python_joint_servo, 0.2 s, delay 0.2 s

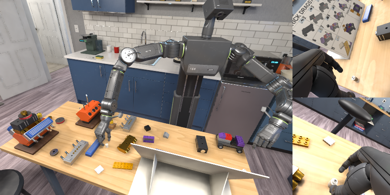R joints 88 65 -145 65 133 -2 8, 512 -561 889, 10 19 -98, 87 -49 0, 17, tips 12 19 105, 12 61 105, 5 37 62, -8 34 56, -18 33 50. L joints 51 45 -56 89 77 -59 -24, 563 176 992, 0 0 -100, -57 82 0, 30, tips 12 -10 105, 13 -68 106, 5 -36 62, -8 -34 55, -18 -33 50. Torso joints 841. Base. Camera 1057 -343 1508, -86 -2 -51, -4 100 4
right.servo_j([1.540, 1.139, -2.526, 1.138, 2.325, -0.029, 0.133])
right.gripper.move(0.017)
right.move_thumb(0.012, 0.019, 0.105)
right.move_index(0.012, 0.061, 0.105)
right.move_middle(0.005, 0.037, 0.062)
right.move_ring(-0.008, 0.034, 0.056)
right.move_little(-0.018, 0.033, 0.050)
left.servo_j([0.885, 0.784, -0.971, 1.554, 1.349, -1.027, -0.418])
left.gripper.move(0.030)
left.move_thumb(0.012, -0.010, 0.105)
left.move_index(0.013, -0.068, 0.106)
left.move_middle(0.005, -0.036, 0.062)
left.move_ring(-0.008, -0.034, 0.055)
left.move_little(-0.018, -0.033, 0.050)
torso.move(0.841)
base.move(0.000, 0.000, 0.000)

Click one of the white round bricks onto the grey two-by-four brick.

right.servo_j([1.388, 1.132, -2.363, 1.077, 2.314, -0.038, 0.101])
right.gripper.move(0.008)
right.move_thumb(0.013, 0.026, 0.105)
right.move_index(0.012, 0.055, 0.105)
right.move_middle(0.005, 0.036, 0.063)
right.move_ring(-0.009, 0.034, 0.056)
left.move_thumb(0.013, -0.009, 0.105)
left.move_middle(0.005, -0.037, 0.062)
left.move_little(-0.017, -0.033, 0.050)
